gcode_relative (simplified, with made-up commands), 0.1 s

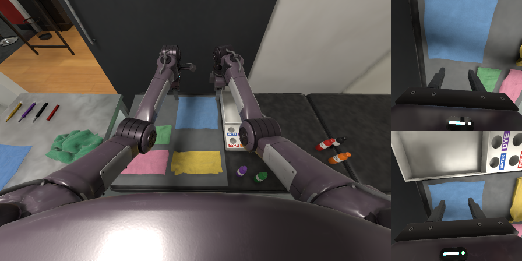R 679 -104 167, 0 0 -100, -100 0 0, 57. L 677 105 167, 0 0 -100, -100 0 0, 57. Base. Camera 126 1 696, 52 1 -85, 1 -100 0

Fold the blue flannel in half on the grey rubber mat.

T1 G91 G1 X-0.3 Y-0.4 Z-13.2
T2 G91 G1 X0.7 Y0.1 Z-13.1
